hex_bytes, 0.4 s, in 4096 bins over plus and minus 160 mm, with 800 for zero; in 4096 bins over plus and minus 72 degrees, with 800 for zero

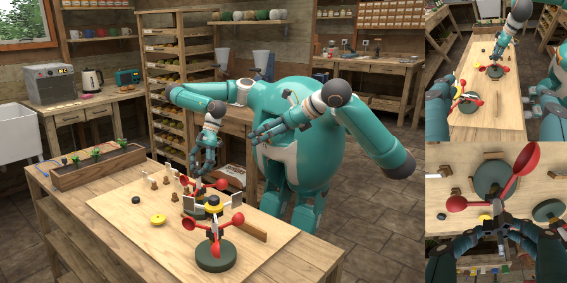R -74 525 1076, -34 87 -37, 71 -3 -71, 38, tips 0 -27 145, 12 27 146, -12 27 146. L 157 332 899, -61 62 49, 69 11 71, 126, tips 0 75 145, 12 -74 147, -12 -74 147. Base. Camera 715, -1 36 93, 100 3 0

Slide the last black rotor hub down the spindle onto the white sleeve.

82880083F800800800B8680074483A8008A38268008A582C800800800800800800000800800800800800800800800800800800800
